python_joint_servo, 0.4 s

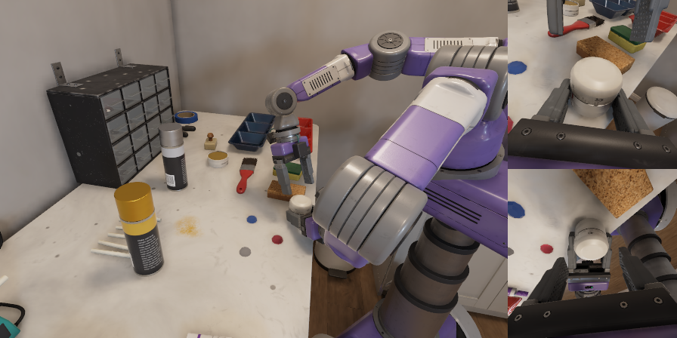R joints -29 98 41 53 -45 75 -116, 294 269 840, -41 -4 -91, 10 -99 0, 76. L joints 103 81 16 126 -80 -50 127, 267 269 760, 92 -14 -37, -15 -99 0, 61. Torso joints 283. Camera -179 731 1267, 72 -48 -51, -54 -84 3
right.servo_j([-0.502, 1.715, 0.717, 0.932, -0.786, 1.316, -2.018])
right.gripper.move(0.076)
left.servo_j([1.800, 1.421, 0.285, 2.204, -1.396, -0.873, 2.211])
left.gripper.move(0.061)
torso.move(0.283)

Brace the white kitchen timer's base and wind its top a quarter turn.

right.servo_j([-0.500, 1.768, 0.689, 0.955, -0.803, 1.240, -2.003])
left.gripper.move(0.057)
